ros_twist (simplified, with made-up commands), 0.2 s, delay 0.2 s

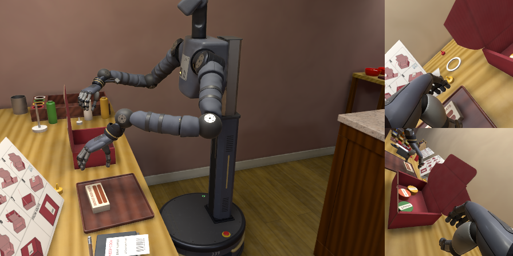R 582 -174 933, 23 30 -93, 56 74 38, 36, tips 15 21 124, 21 72 126, 4 73 126, -13 73 121, -27 75 109. L 572 364 880, 8 0 -100, -100 6 -8, 75, tips 15 -2 124, 21 -91 126, 4 -92 126, -13 -92 121, -27 -93 108. Base. Camera 554 1522 1480, -28 -89 -37, -96 29 2

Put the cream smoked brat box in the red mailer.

right_twist: {linear: {x: 0.000, y: 0.000, z: 0.000}, angular: {x: 0.00, y: 0.00, z: 0.00}}
right_gripper: {position: 0.036}
right_thumb: {thumb_x: 0.000, thumb_y: 0.000, thumb_z: 0.000}
right_index: {index_x: 0.000, index_y: 0.000, index_z: 0.000}
right_middle: {middle_x: 0.000, middle_y: 0.000, middle_z: 0.000}
right_ring: {ring_x: 0.000, ring_y: 0.000, ring_z: 0.000}
right_little: {little_x: 0.000, little_y: 0.000, little_z: 0.000}
left_twist: {linear: {x: 0.003, y: 0.210, z: -0.049}, angular: {x: 0.00, y: -0.07, z: 0.45}}
left_gripper: {position: 0.075}
left_thumb: {thumb_x: 0.000, thumb_y: 0.000, thumb_z: 0.000}
left_index: {index_x: 0.000, index_y: 0.000, index_z: 0.000}
left_middle: {middle_x: 0.000, middle_y: 0.000, middle_z: 0.000}
left_ring: {ring_x: 0.000, ring_y: 0.000, ring_z: 0.000}
left_little: {little_x: 0.000, little_y: 0.000, little_z: 0.000}
cmd_vel: {linear: {x: 0.000, y: 0.000}, angular: {z: 0.00}}
